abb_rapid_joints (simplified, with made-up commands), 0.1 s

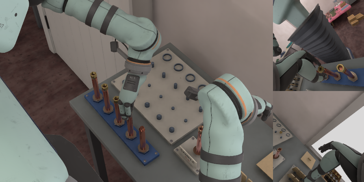R joints 31 13 -18 121 62 -142 86, 449 -131 269, 0 0 -100, 100 0 0, 81, tips 13 -10 103, 18 89 104, 3 90 105. L joints 59 48 -78 93 135 -86 -73, 346 144 121, 0 1 -100, 82 58 0, 16, tips 13 -19 105, 13 -60 106, 5 -37 62. Torso joints 376. Base. Camera 2 -404 998, 35 52 -78, 80 -61 -4
T_ROB_R: MoveAbsJ [30.9,12.9,-18.1,121.0,62.2,-142.3,86.1], v10, fine, tool0;
T_ROB_R: g_MoveTo 80.6;
T_ROB_R: Set_thumb [12.6,-10.3,103.3];
T_ROB_R: Set_index [17.8,89.0,104.3];
T_ROB_R: Set_middle [3.4,89.6,105.3];
T_ROB_L: MoveAbsJ [59.1,48.1,-78.4,93.1,135.3,-86.5,-73.1], v10, fine, tool0;
T_ROB_L: g_MoveTo 16.1;
T_ROB_L: Set_thumb [12.5,-19.4,104.7];
T_ROB_L: Set_index [13.0,-59.5,105.9];
T_ROB_L: Set_middle [5.4,-36.8,61.6];
Set_torso [376.2];
Set_base [0.0,0.0,0.0];

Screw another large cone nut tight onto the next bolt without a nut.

T_ROB_L: MoveAbsJ [53.7,55.1,-75.4,100.9,125.5,-67.7,-59.6], v400, fine, tool0;
T_ROB_L: g_MoveTo 16.0;
T_ROB_L: Set_thumb [12.6,-19.6,104.7];
T_ROB_L: Set_index [13.0,-59.4,105.9];
T_ROB_L: Set_middle [5.3,-36.9,62.4];
